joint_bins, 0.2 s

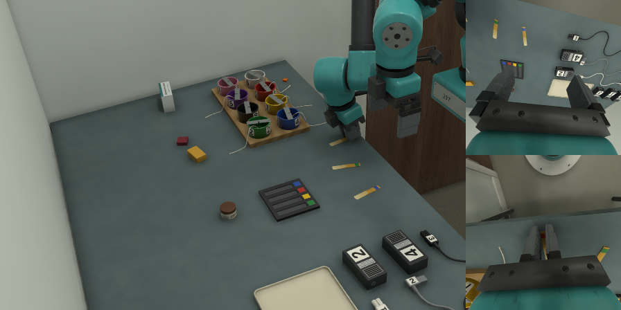R joints -18 46 120 -24 38 39, 486 -99 817, -26 -2 -96, -6 100 0, 11. L joints -18 24 110 -24 55 33, 554 182 1048, 0 0 -100, 0 100 0, 94. Camera 1116 1032 1712, -22 -78 -59, -94 34 -10

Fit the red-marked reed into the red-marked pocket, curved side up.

128 128 128 128 128 128 23 128 128 128 128 128 128 255
